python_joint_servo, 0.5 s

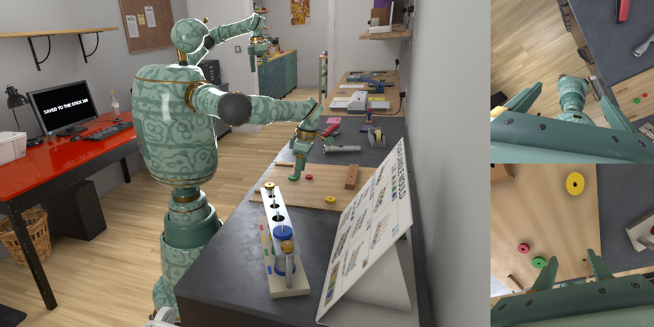R joints 70 102 -74 118 128 -99 93, 292 -479 100, -13 11 -98, -74 -67 2, 56. L joints 135 24 -100 85 164 -122 103, 474 111 368, 0 0 -100, 0 -100 0, 110. Torso joints 308. Base. Camera -294 -1334 569, 38 84 -38, 89 -44 -8
right.servo_j([1.223, 1.786, -1.300, 2.054, 2.237, -1.719, 1.619])
right.gripper.move(0.056)
left.servo_j([2.351, 0.427, -1.741, 1.492, 2.870, -2.130, 1.793])
left.gripper.move(0.110)
torso.move(0.308)
base.move(0.000, 0.000, 0.000)

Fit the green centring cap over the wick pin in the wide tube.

right.servo_j([1.166, 1.489, -1.255, 2.143, 2.113, -1.752, 1.829])
left.servo_j([2.351, 0.427, -1.741, 1.493, 2.871, -2.130, 1.794])
